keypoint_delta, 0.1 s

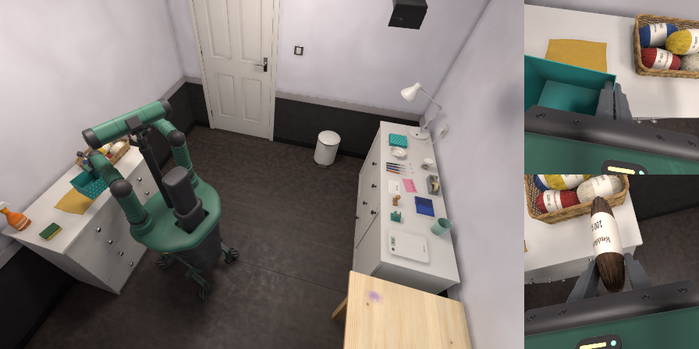R -830 1167 1360, -47 87 15, 31 0 95, 42. L -1035 1166 1051, -57 77 29, 46 0 89, 1. Base. Camera 1447, 0 75 66, 100 0 0

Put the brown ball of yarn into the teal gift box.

R501499499503500509497500491 L501499499497501496502500504 B512543559
